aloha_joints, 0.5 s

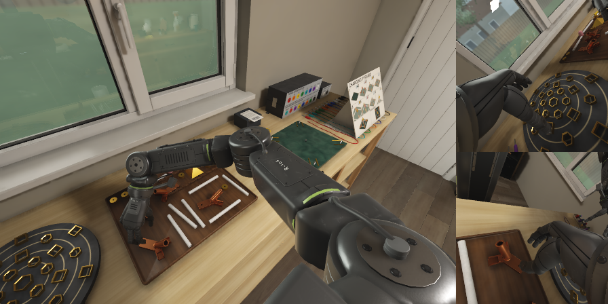R joints 76 27 -95 73 120 -72 -89, 492 -60 99, -1 0 -100, -59 81 1, 38, tips 13 14 104, 20 65 106, 5 64 105, -8 34 56, -18 32 50. L joints 100 80 -124 117 37 -16 49, 510 290 173, 31 -15 -94, -85 40 -34, 81, tips 13 10 103, 18 -89 104, 3 -90 105, -11 -90 102, -24 -88 86. Torso joints 742. Base. Head -40 40. Camera 119 -53 642, 59 -49 -64, -64 -77 0
[1.748, 1.402, -2.157, 2.045, 0.653, -0.280, 0.856, 1.00, 0.013, 0.010, 0.103, 0.018, -0.089, 0.104, 0.003, -0.090, 0.105, -0.011, -0.090, 0.102, -0.024, -0.088, 0.086, 1.333, 0.466, -1.658, 1.277, 2.094, -1.253, -1.560, 0.47, 0.013, 0.014, 0.104, 0.020, 0.065, 0.106, 0.005, 0.064, 0.105, -0.008, 0.034, 0.056, -0.018, 0.032, 0.050, 0.742, 0.000, 0.000, 0.000, -0.698, 0.696]

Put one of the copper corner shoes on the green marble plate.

[1.748, 1.402, -2.157, 2.045, 0.653, -0.280, 0.856, 1.00, 0.013, 0.010, 0.103, 0.018, -0.089, 0.104, 0.003, -0.090, 0.105, -0.011, -0.090, 0.102, -0.024, -0.088, 0.086, 1.264, 0.429, -1.662, 1.201, 2.058, -1.228, -1.622, 0.47, 0.013, 0.014, 0.104, 0.020, 0.064, 0.106, 0.005, 0.065, 0.105, -0.009, 0.034, 0.056, -0.017, 0.032, 0.049, 0.742, 0.000, 0.000, 0.000, -0.697, 0.696]
